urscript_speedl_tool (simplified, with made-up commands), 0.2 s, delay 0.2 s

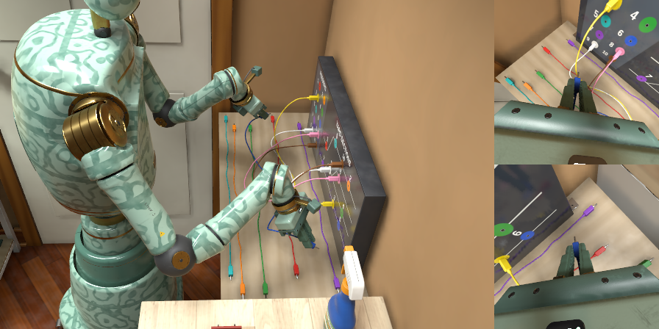R 198 946 793, 48 86 -17, -41 5 -91, 11. L 85 862 1232, 52 76 40, 56 5 -82, 11. Base. Camera 1026, 3 66 75, 100 -4 0

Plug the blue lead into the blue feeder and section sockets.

right: speedl(in_tool([-0.002, -0.102, 0.017, 0.38, 0.43, -0.70]), a=5)
right: rq_move(255)
left: speedl(in_tool([0.096, 0.075, 0.114, -0.64, 0.17, 0.64]), a=5)
left: rq_move(255)
set_base([0.000, 0.000, 0.00])
